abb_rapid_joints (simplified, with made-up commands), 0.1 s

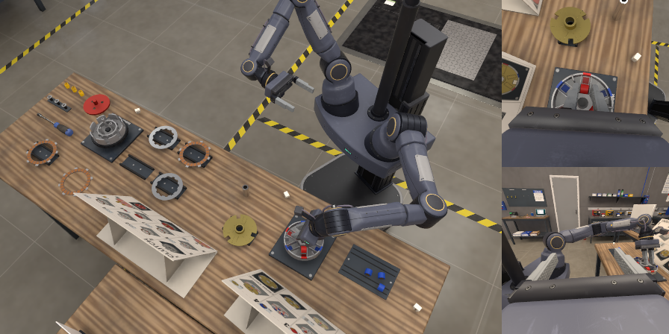R joints 24 18 25 109 53 88 54, 344 -59 283, -31 95 -7, 94 32 9, 110. L joints 52 69 93 73 111 -82 -42, 597 278 96, 25 -46 -85, -88 -47 0, 24. Torso joints 523. Base. Camera 946 697 1329, -24 -49 -84, -84 53 -7
T_ROB_R: MoveAbsJ [24.5,18.3,25.2,108.7,53.5,88.2,53.7], v10, fine, tool0;
T_ROB_R: g_MoveTo 110.0;
T_ROB_L: MoveAbsJ [52.1,69.3,93.3,72.7,111.0,-82.3,-41.6], v10, fine, tool0;
T_ROB_L: g_MoveTo 24.0;
Set_torso [522.8];
Set_base [0.0,0.0,0.0];

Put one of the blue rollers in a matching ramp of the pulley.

T_ROB_L: MoveAbsJ [59.7,67.3,95.0,79.1,110.4,-77.5,-33.4], v400, fine, tool0;
